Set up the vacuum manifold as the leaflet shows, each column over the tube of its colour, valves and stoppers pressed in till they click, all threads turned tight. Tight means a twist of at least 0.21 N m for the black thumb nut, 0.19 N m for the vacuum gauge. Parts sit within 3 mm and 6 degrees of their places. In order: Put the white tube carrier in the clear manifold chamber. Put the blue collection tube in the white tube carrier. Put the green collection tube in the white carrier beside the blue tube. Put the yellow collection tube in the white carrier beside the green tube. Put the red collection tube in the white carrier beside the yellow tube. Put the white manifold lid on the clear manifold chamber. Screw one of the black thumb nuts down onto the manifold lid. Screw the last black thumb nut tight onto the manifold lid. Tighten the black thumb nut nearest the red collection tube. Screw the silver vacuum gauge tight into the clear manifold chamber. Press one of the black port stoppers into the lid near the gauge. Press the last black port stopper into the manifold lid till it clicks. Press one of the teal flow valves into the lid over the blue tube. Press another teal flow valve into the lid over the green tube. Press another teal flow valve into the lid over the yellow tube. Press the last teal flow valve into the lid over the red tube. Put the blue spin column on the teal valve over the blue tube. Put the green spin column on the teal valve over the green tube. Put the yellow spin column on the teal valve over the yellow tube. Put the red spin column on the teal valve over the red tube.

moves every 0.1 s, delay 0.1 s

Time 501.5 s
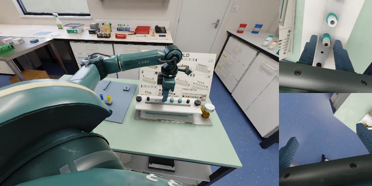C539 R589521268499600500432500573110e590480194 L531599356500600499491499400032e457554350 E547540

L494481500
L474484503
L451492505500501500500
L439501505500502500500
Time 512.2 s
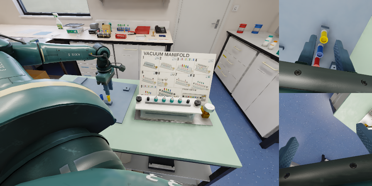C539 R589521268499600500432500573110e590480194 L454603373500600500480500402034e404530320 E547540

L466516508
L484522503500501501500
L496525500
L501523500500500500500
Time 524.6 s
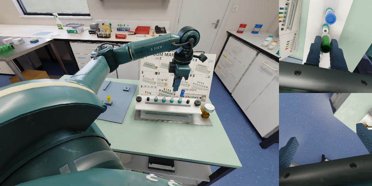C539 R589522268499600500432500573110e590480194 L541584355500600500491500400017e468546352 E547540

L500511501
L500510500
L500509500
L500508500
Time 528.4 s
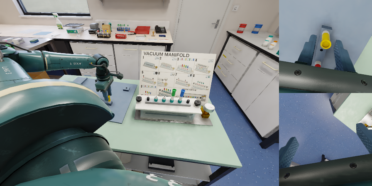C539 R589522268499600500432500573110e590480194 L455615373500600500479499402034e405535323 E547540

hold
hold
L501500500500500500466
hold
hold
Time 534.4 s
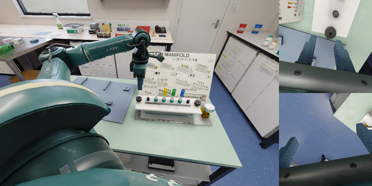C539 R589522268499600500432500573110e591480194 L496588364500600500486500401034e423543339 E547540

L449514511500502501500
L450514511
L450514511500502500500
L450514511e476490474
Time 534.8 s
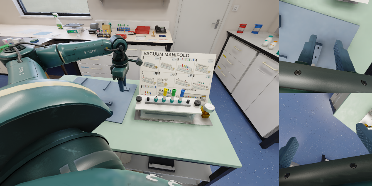C539 R589522268499600500432500573110e591480194 L476594368499600500484500401034e412539330 E547540

L449514511500502500500
L449514512
L449514511500502501500
L451514511
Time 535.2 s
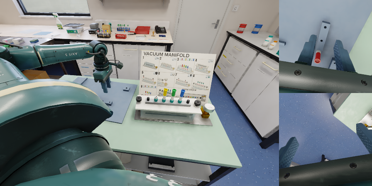C539 R589522268499600500432500573110e591480194 L454600373500600500481500402034e402534319 E547540

L454515510500502500500
L464519508
L483524504e500504501
L496525501
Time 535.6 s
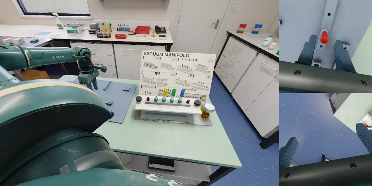C539 R589522268499600500432500573110e591480194 L434607378500600500479500402034e399532314 E547540

L501523501
L501517500
hold
hold
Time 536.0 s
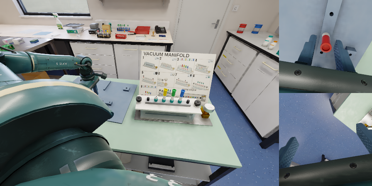C539 R589522268499600500432500573110e590480194 L433617378500600500479500402034e401534316 E547540

hold
L500500500500500500466
hold
hold
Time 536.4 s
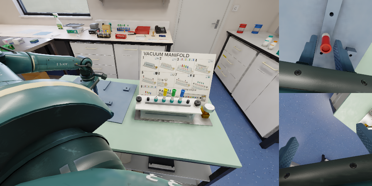C539 R589522268499600500432500573110e591480194 L433617378500600500479500402023e401534316 E547540

hold
hold
hold
L500494499
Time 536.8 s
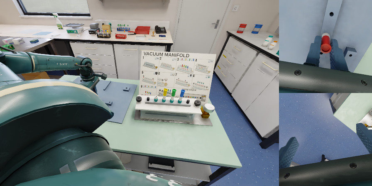C539 R589522268499600500432500573110e591480194 L433617378500600500479500402018e401534316 E547540

L500484499
L509478498
L526475494500499500500
L539477491500498500500
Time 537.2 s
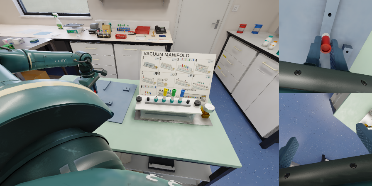C539 R589522268499600500432500573110e591480194 L439608376500600500480500402018e400533315 E547540

L544481490499498500500
L546482489499498500500
L547482489e511511517
L547482489500498500500
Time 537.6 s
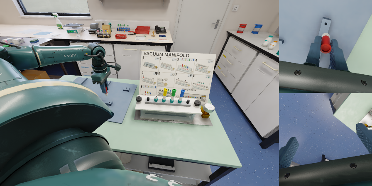C539 R589522268499600500432500573110e591480194 L459600372499600500482499402018e404535321 E547540

L546483490500498500500
L547483489500498500500
L548482489
L547483489500498500500
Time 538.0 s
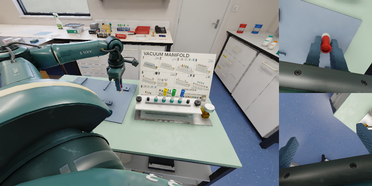C539 R589522268499600500432500573110e590480194 L480592367499600500485500401018e413540332 E547540

L547485489
L548487489500498499500
L549488489500498499500
L548490489500498500500
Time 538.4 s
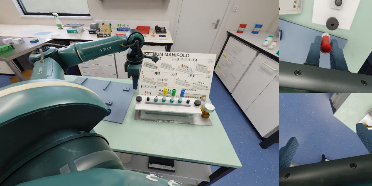C539 R589522268499600500432500573110e590480194 L498586363500600500488500401017e425544341 E547540

L549492488500498500500e545504519
L542495490
L533497492500499500500
L519500495
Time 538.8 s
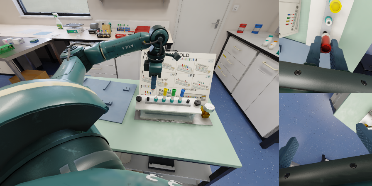C539 R589522268499600500432500573110e590480194 L519583357499600500491499400018e447546350 E547540

L507500498
L501500500500500499500
hold
L500500500
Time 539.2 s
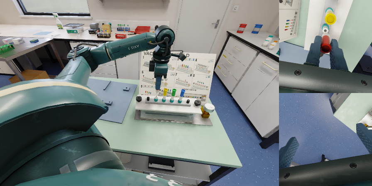C539 R589521268499600500432500573110e590480194 L521583357500600500491500400018e449546350 E547540

L500503500
L500507501
L500510501
L500511501
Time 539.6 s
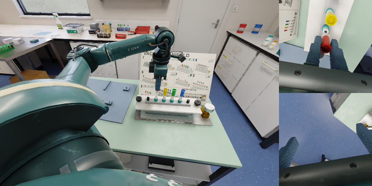C539 R589522268499600500432500573110e590480194 L521586357500600500491500400018e448547350 E547540

L500510500
L500508500
L500508500
L500509500
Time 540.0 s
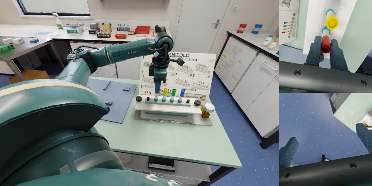C539 R589521268499600500432500573110e590480194 L521589357500600500491499400018e448548350 E547540

L500507500
hold
hold
L500501500500500500522
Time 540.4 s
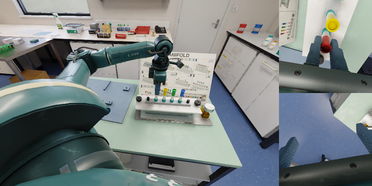C539 R589522268499600500432500573110e590480194 L521591357500600500491500400018e448549350 E547540

hold
L500500500
hold
hold
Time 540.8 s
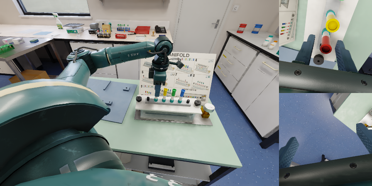C539 R589522268499600500432500573110e590480194 L521592357500600500491500400040e448549350 E547540

hold
L500495500
L500487500
L499477498
L498467496
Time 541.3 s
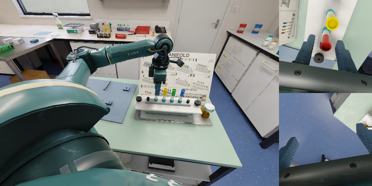C539 R589521268499600500432500573110e590480194 L521589357500600500491500400040e448548350 E547540

L492466488
L485471477
L480476471
L478479469e483489497
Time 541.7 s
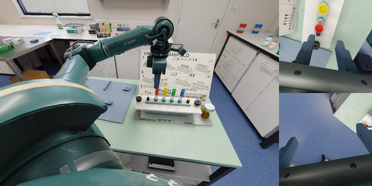C539 R589522268499600500432500573110e590480194 L518575352500600500491500400040e446544350 E547540

L481483473e485486494
L486488479e489489496
L492493487
hold
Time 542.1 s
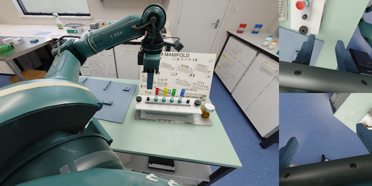C539 R589522268499600500432500573110e590480194 L510567340500600500491500400040e440539348 E547540

hold
hold
hold
hold
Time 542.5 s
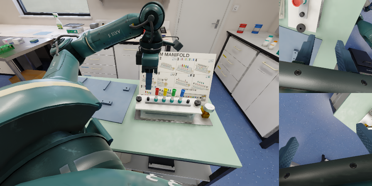C539 R589522268499600500432500573110e590480194 L509566339500600500491500400040e439539348 E547540

L500500500
hold
hold
hold
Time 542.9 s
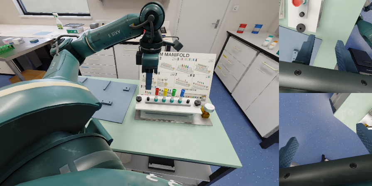C539 R589522268499600500432500573110e590480194 L509566339500600500491500400040e440539348 E547540

hold
hold
hold
hold
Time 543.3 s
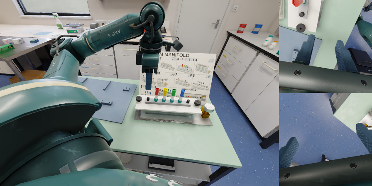C539 R589522268499600500432500573110e590480194 L509566339500600500491500400040e440539348 E547540

done
